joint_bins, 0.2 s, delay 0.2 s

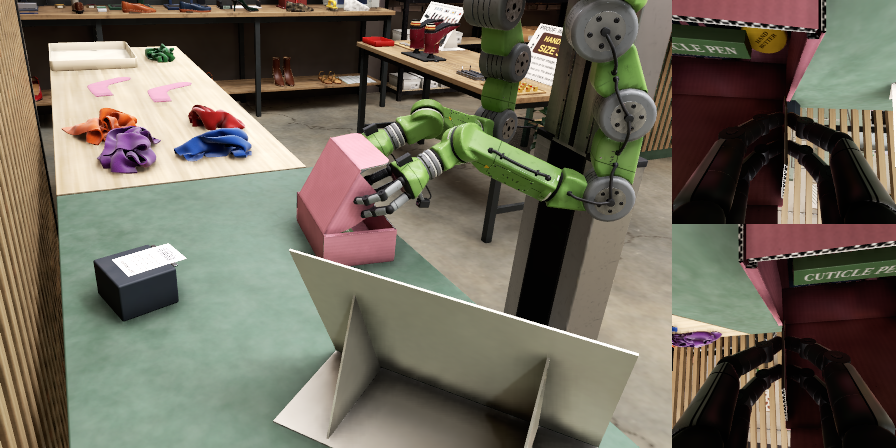R joints -27 -32 20 120 130 63 110, 495 -108 136, 89 -4 -45, 5 100 3, 0, tips 18 -6 146, 18 7 146, -18 7 146, -18 -6 146. L joints -28 -27 12 125 128 67 109, 493 108 137, 89 5 -46, -7 100 -2, 0, tips 18 7 146, 18 -6 146, -18 -6 146, -18 7 146. Torso joints 716. Base. Camera 868 1182 637, -26 -86 -43, -96 27 4

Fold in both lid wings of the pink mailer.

123 132 110 121 81 105 187 0 128 128 128 128 128 128 128 128 128 128 128 128 124 129 114 119 86 104 184 0 128 128 128 128 128 128 128 128 128 128 129 129 128 128 128 128
